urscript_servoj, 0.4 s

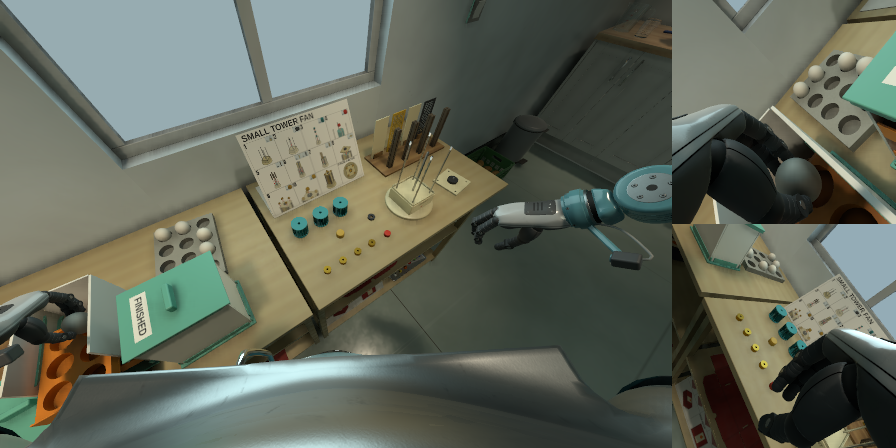R joints 2 104 -26 119 129 -31 -63, 340 -353 253, 3 2 -100, 51 86 3, 25, tips 15 27 125, 21 67 125, 5 67 125. L joints -25 20 56 123 47 -79 -12, 239 534 182, 0 0 -100, -95 -31 1, 33, tips 15 -22 124, 21 -71 125, 4 -68 125. Torso joints 409. Base. Head -3 55. Camera 110 -4 675, 57 -3 -82, -5 -100 0
servoj([0.0266, 1.8113, -0.4528, 2.0829, 2.2534, -0.5440, -1.0977]) # right
rq_move(188) # right
set_thumb([0.015, 0.027, 0.125]) # right
set_index([0.021, 0.067, 0.125]) # right
set_middle([0.005, 0.067, 0.125]) # right
servoj([-0.4411, 0.3412, 0.9759, 2.1441, 0.8136, -1.3867, -0.2140]) # left
rq_move(168) # left
set_thumb([0.015, -0.022, 0.124]) # left
set_index([0.021, -0.071, 0.125]) # left
set_middle([0.004, -0.068, 0.125]) # left
set_torso([0.409])
set_base([0.000, 0.000, 0.0000])
set_head([-0.0544, 0.9578])

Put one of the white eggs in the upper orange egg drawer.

rq_move(187) # right
set_thumb([0.015, 0.026, 0.124]) # right
servoj([-0.4423, 0.3262, 0.9606, 2.1282, 0.8010, -1.3604, -0.2293]) # left
rq_move(207) # left
set_thumb([0.016, -0.032, 0.122]) # left
set_index([0.020, -0.063, 0.124]) # left
set_middle([0.004, -0.064, 0.124]) # left
